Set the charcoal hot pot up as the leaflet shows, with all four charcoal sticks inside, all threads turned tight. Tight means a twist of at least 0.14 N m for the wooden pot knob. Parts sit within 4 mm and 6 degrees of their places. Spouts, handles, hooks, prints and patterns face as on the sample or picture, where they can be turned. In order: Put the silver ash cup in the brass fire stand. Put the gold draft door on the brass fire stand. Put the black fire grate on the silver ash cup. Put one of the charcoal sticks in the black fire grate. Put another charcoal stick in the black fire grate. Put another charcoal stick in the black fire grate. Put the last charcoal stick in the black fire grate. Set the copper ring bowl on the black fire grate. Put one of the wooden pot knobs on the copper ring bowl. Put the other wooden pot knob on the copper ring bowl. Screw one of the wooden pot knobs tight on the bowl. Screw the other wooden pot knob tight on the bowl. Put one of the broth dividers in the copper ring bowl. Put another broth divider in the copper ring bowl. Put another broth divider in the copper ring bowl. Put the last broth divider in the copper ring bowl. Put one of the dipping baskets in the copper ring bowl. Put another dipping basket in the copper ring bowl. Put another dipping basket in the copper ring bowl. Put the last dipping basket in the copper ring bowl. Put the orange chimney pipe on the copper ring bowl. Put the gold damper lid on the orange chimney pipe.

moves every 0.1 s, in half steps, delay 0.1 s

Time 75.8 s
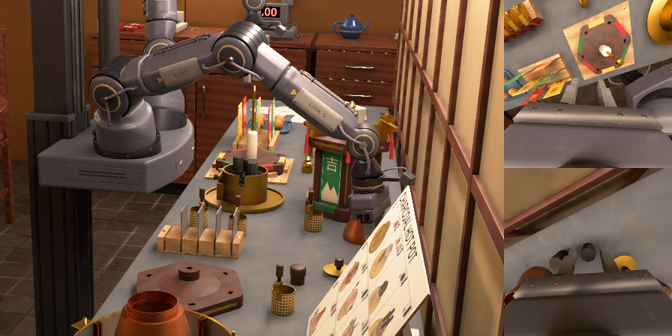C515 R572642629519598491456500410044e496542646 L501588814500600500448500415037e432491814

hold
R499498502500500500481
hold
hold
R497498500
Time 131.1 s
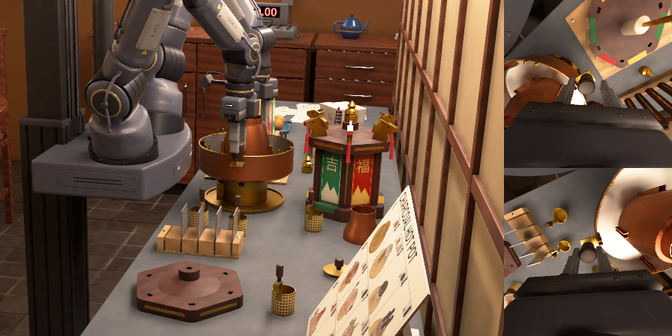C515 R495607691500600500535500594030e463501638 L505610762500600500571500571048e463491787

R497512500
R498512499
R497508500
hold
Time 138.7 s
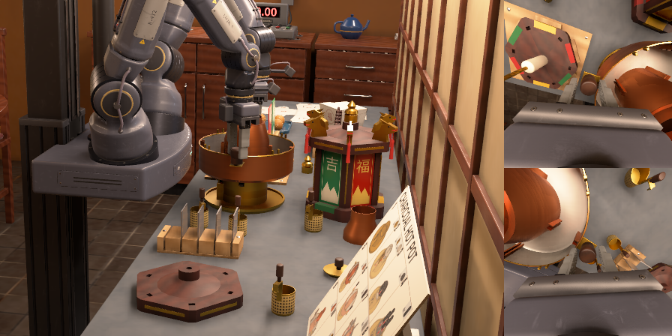C515 R495610691500600499560500420041e459494652 L505610762501600500520500402041e465493795

R498498499502382501500 L497500500498382499500
R500498500500384500500 L497500500500384500500
R497498500500382500500 L497500500500382500500
R497500500500384500500e512516471 L500498500498384499500
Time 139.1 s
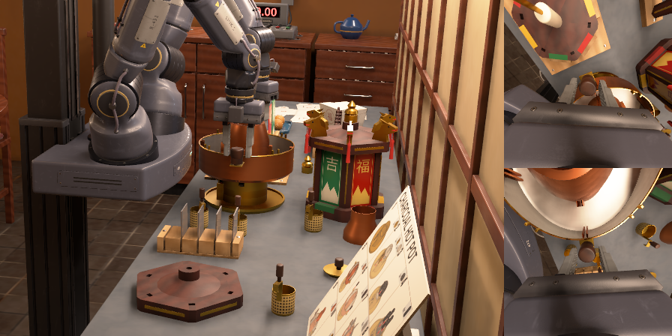C515 R496610691500600500600500491041e461496647 L505610762501600501586500450041e464492792

R498500499500382500500 L498498499498382499500
R500500500500380500500 L498498499498382499500e499498492
R500498500503382500500 L497500500498382499500
R499498502502384501500 L499500502498384499500
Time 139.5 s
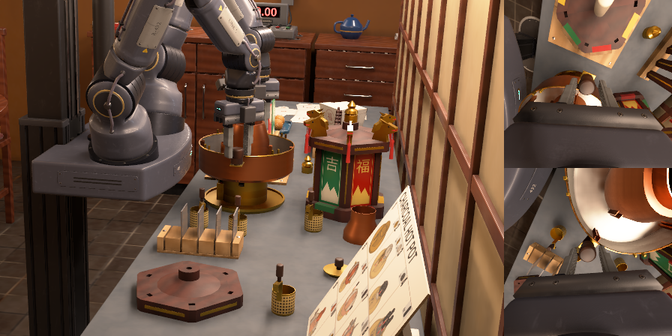C515 R496610691500600499573501568041e464500642 L505610761501600500595499530041e463491789

R497498500500420500500 L497498500500420500500
R497500500500462500500 L498498499500464500500
hold
hold
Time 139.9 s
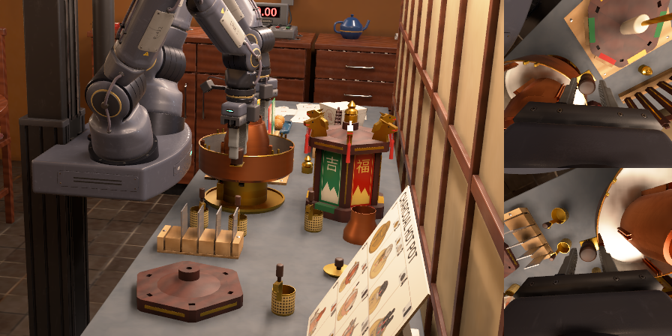C515 R496610690499600500534500594041e465502639 L505610761501600500571499570041e463490787

R499498502500502500483 L497500500500500500483
hold
hold
L499498502
hold
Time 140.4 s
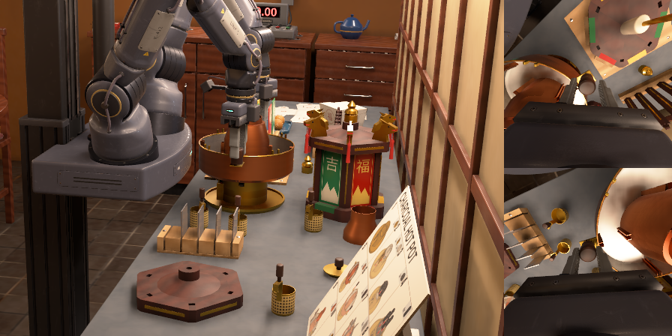C515 R496610691499600500535500594030e465502639 L505610761501600500571499570039e463490787

hold
R498498499500502497492 L500498503500504500500
R498498499500538497500 L500498503500538500492
R498500499500582500500 L500498503500582500500
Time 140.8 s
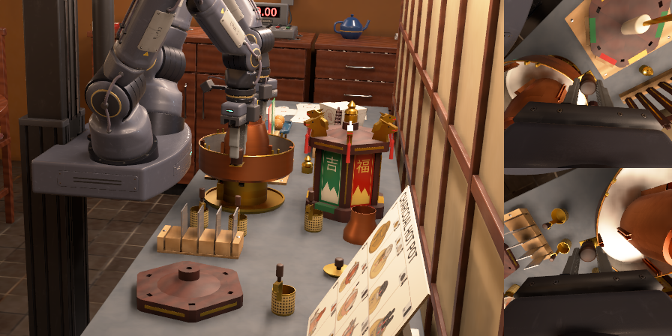C515 R496610691500600500535500594030e465502639 L505610761501600500572499569030e463491787

R498500499500610500500 L500498503501610498500
R500500500500618500500 L500498503501618498500
R500500500498618499500 L500498503503618500500
R500500500498618499500 L500498503503618500500
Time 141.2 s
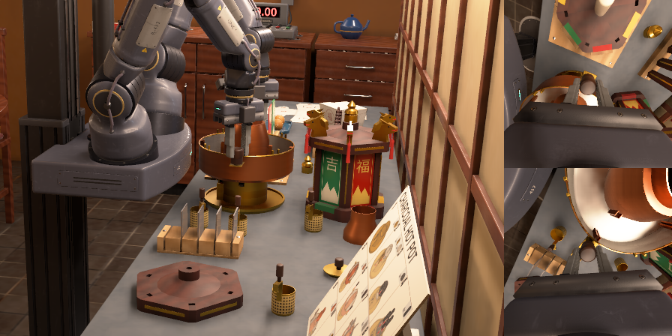C515 R495610690499600500586500550030e463499643 L505611761501600500600499509030e464491790

R500500500500616500500 L502498501503618500500
R502500501500618500500 L502498501501622498500
R502500501498616499500 L502498501501618498500
R502500501498618499500 L502498501503620500500
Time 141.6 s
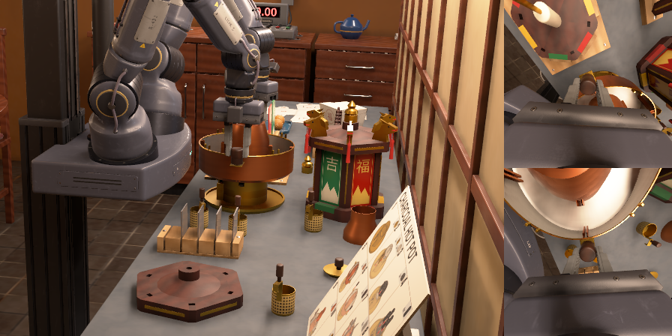C515 R495610690500600500598500480030e461496648 L505611761501600500580499440030e465492793

R502500501500620500500 L503498502503622500500
R502500501500620500500 L503498502503620500500
R502500501498616499500 L503498502503618500500
R503500500498616499500 L503500502503620500500
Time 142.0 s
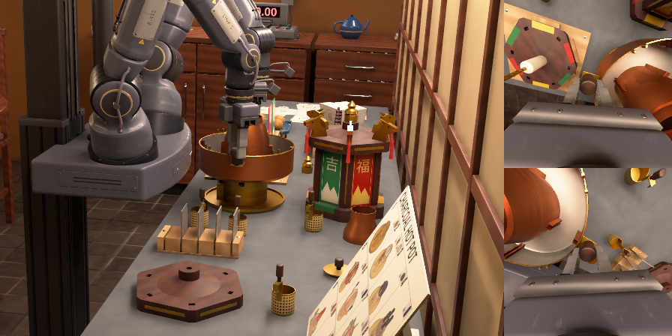C515 R495610691499600500541500409030e459494653 L505611761500600499499499400030e465493795

R501500498498618499500 L503500502502620497500
R501500498498620499500 L503500502502620497500
R501500498498618499500 L503500502502620497500
R501500496498618499500 L503500502502620497500
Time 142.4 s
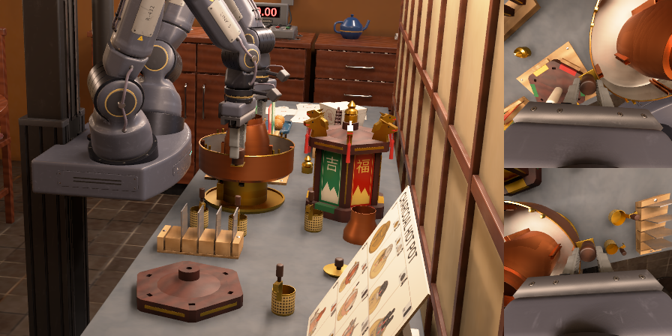C515 R495610691500600501460500408030e457492657 L505611761500600499425499434030e466494798

R501500496497616500500e494494521 L503500502502618497500
R501500496497618500500 L503500502502620497500
R499500494497618500500 L503500502502620497500e505510519
R499500494497620500500 L503500502501620496500
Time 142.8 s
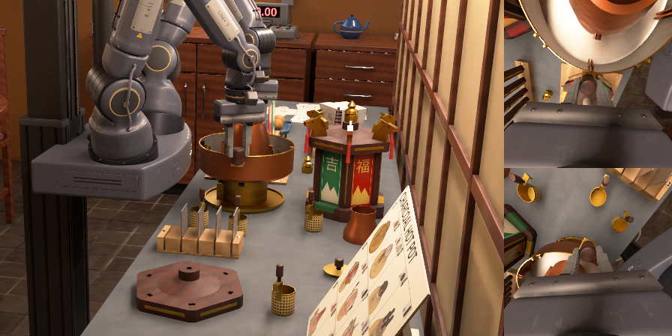C515 R495610691500600501409500458030e456491662 L505611761499600499400499501030e467496801

R498500496497618500500 L503500502501618496500
R497500495499614502500 L503500502501616496500
R497500495499578502500 L503500502501580496500
R497500495499538502500 L503500502500538497500
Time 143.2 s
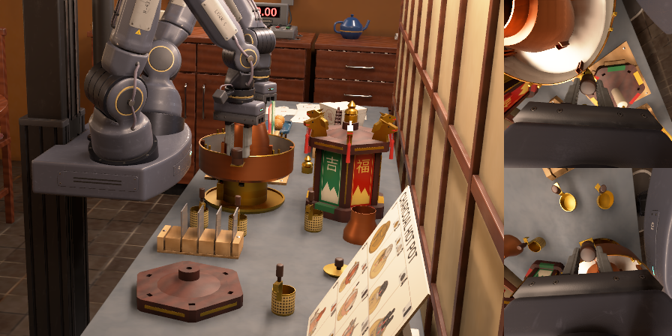C515 R496610691501600501412500548030e453490668 L505611761500600500441500581030e468498804

L503500502500510497500
hold
R498500499500500500500 L498498499500500500500
hold
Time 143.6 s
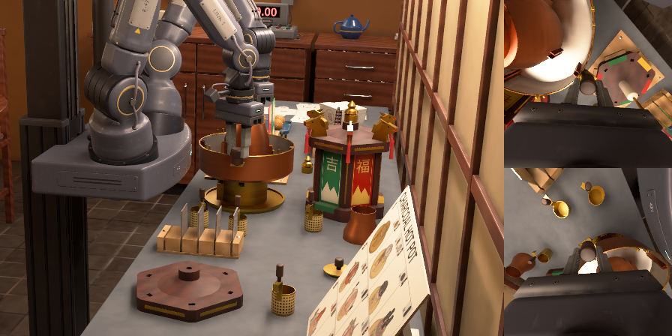C515 R496610691501600501422500562030e453489670 L505611761500600500456500590030e469498805

hold
hold
R498498499500500500500
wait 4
R498498499500500500511 L498498499500500500511
hold
hold
hold
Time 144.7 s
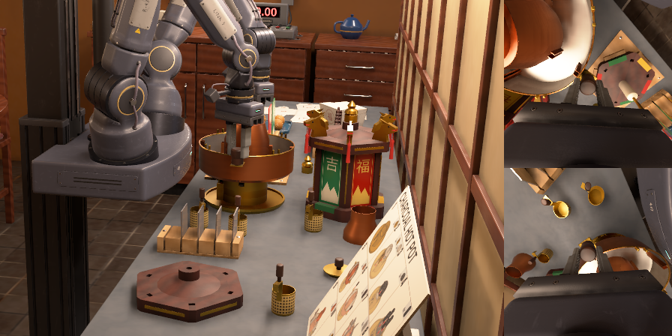C515 R496610691501600501422500563030e453489670 L505611761500600500456500590030e469498805

hold
hold
R496500499499476502500 L497500500500480497500
R495500496498432503500 L500500503500436497500
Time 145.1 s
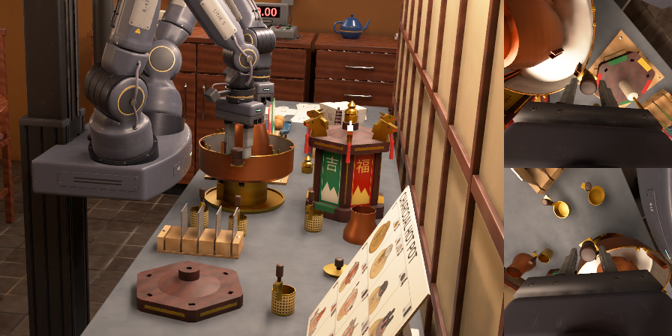C515 R496610691501600501422500563041e453489670 L505611761500600500456500590041e469498805

R497500495498398503500 L502500501498400499500
R498500496499386502500 L503498500498386499500
R498500499502382501500 L500498500498380499500
R497500500502382501500 L497498500498382499500
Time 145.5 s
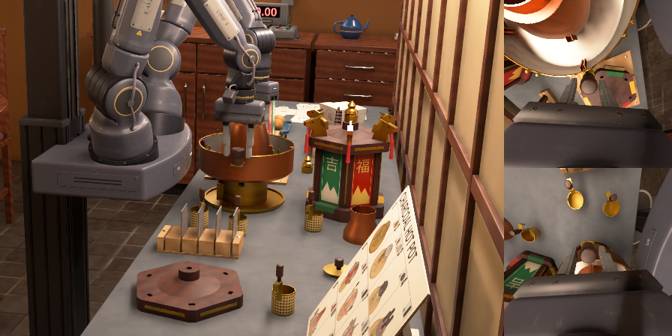C515 R496611690499600499400499506041e455490666 L505611762501600500413501549041e467497802

R497498500502382501500 L496498499499382502500
R497498500502382501500 L497498498499382502500
R498498499502382501500 L498498499500382500500
R498500499502384501500 L498500499498384499500
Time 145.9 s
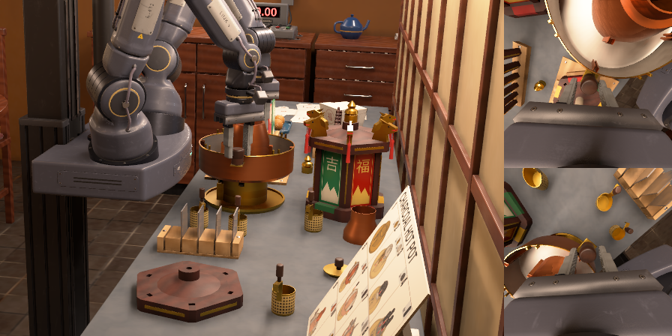C515 R495610691499600499429499430041e457492660 L505611761501600500406501467041e466495799

R497500498502384501500 L497500500497384500500
R497500498502382501500 L497498500497382500500
R498498499502382501500 L500498500499382502500
R497498500502382501500 L498498499500382500500
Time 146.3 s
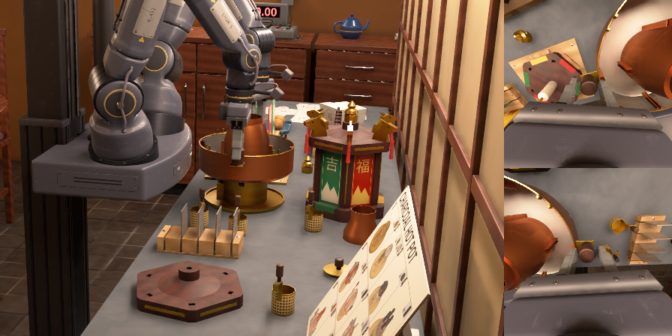C515 R495611690499600499504499400041e458493655 L505611762501600499461500408041e465494797

R497500500502382501500 L498498499500382500500
R497500500502382501500 L497498500498382499500
R498500499501382498500 L498498499497382500500
R498498499501382498500 L498500499497382500500
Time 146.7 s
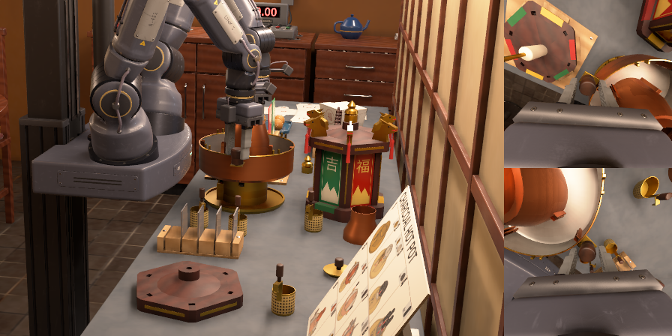C515 R495611690499600499577501436041e460495650 L505610761501600500541499409041e465493794

R498498499502384501500 L498500499500382500500
R497498500502382501500 L497498500500382500500
R497500500502382501500e512518471 L497498500498382499500e496498492
R496500499500384500500 L497498500498384499500
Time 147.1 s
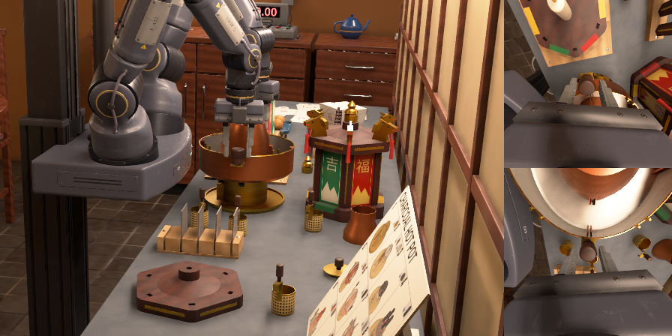C515 R495610690499600500599501515041e462497646 L505611761501600500596499471041e464492790

R498500499500384500500 L497500500497384500500
R498498499502384501500 L498498499497384500500
R500500500502402501500 L500498500500402500500
R498500499500448500500 L500498500500448500500
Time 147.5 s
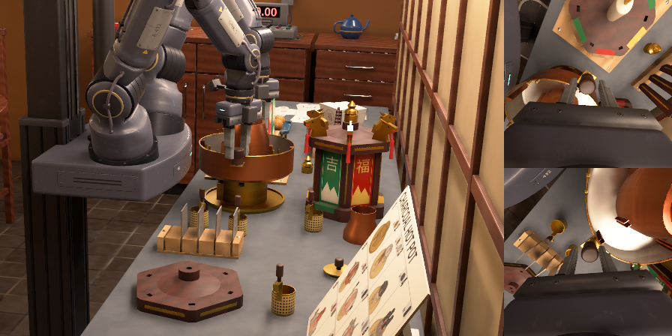C515 R495611690499600499555501583041e464501640 L505610761501600499586499551041e463491788

L497500500500484500500
R497498500 L497500500500498500500
R499498502
hold
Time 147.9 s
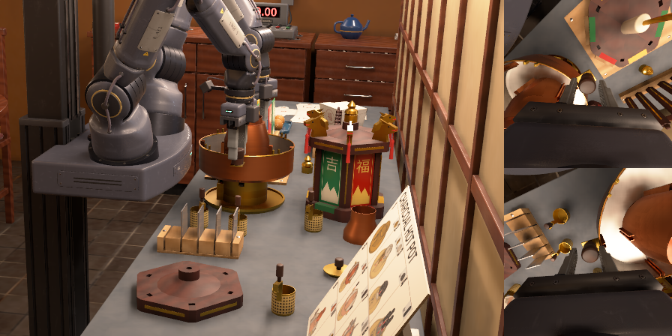C515 R495611690499600499535501594041e465502639 L505610761501600500572499570041e463491787

R499500502500500500483 L497498500500500500483
R497500500
hold
R498498499
hold
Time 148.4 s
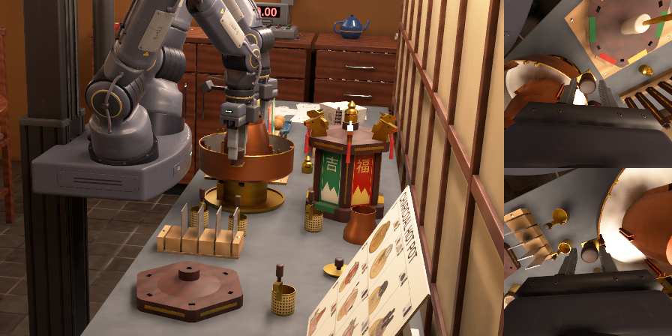C515 R495611690499600499535501594041e465502639 L505610761501600500572499570037e463491787

hold
hold
R498498496500500500492 L500500503500500500492
R498498496500520500500 L500500503500522500500
R498498496498564499500 L500500503501566498500
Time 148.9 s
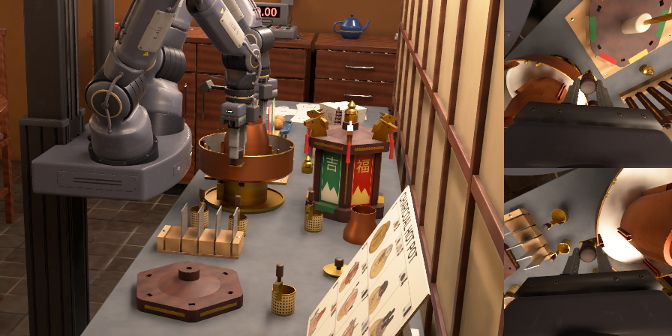C515 R495611691499600500535501594030e465502639 L505610761501600500572500570030e463491787

R498500496498602499500 L500500503501602498500
R498500496497620500500 L500500503503618500500
R498500496497622500500 L500500503503620500500
R498500496497618500500 L500500503501618498500
